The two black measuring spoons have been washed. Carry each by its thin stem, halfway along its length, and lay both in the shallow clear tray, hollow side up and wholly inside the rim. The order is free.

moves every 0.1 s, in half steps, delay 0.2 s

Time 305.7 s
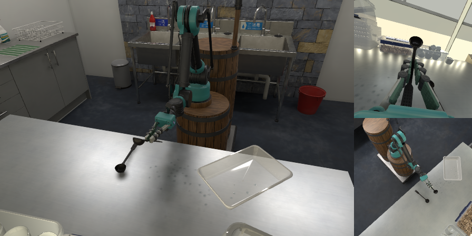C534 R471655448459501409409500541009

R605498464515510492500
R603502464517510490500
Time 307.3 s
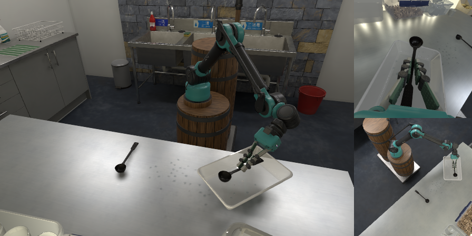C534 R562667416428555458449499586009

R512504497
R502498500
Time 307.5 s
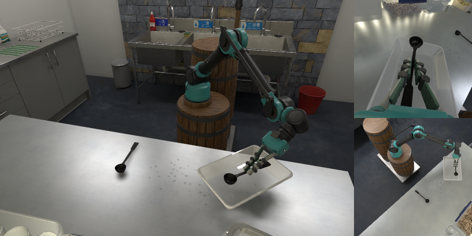C534 R567669415427556461453500588009

R500496500500500498500
hold
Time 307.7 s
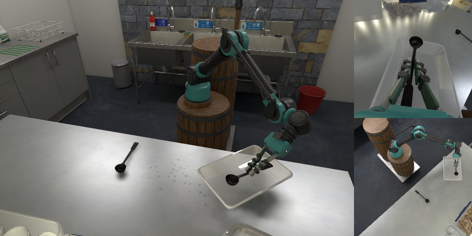C534 R568669415427555461453500588009

hold
hold
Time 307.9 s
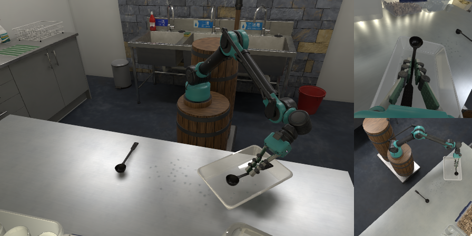C534 R568669414427556461453500588009

hold
hold
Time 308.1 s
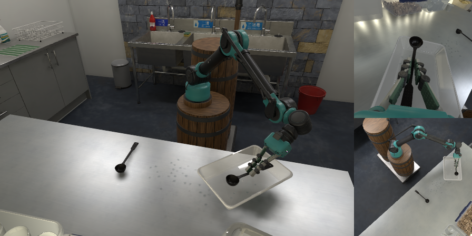C534 R568669414427556461453500588009

R496496503
R494496503
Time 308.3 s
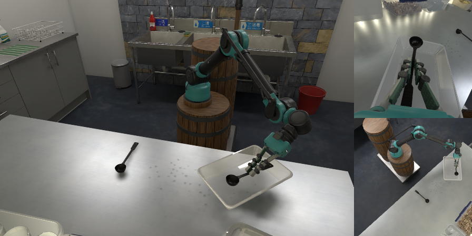C534 R568669414427556461453500588009

hold
hold
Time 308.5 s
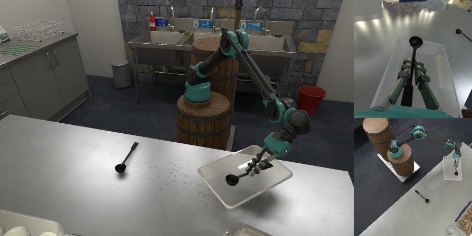C534 R568669414427556461453500588009

hold
R500512504
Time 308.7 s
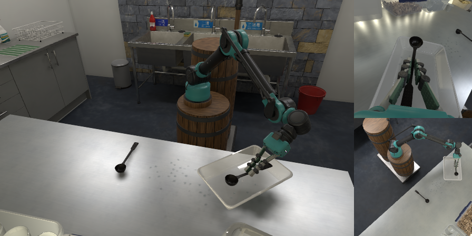C534 R567669414427556461453500588009

R502528504500500502500
R502542504
